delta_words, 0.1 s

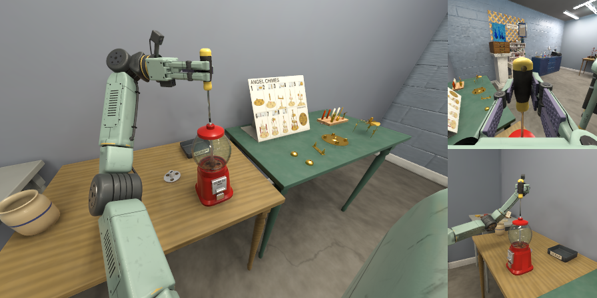R -51 44 458, 98 2 -19, -19 0 -98, 31. Base. Camera 521, 0 55 84, 100 0 0

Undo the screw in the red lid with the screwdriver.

R down 1 away 1 tipaway 0 close 12
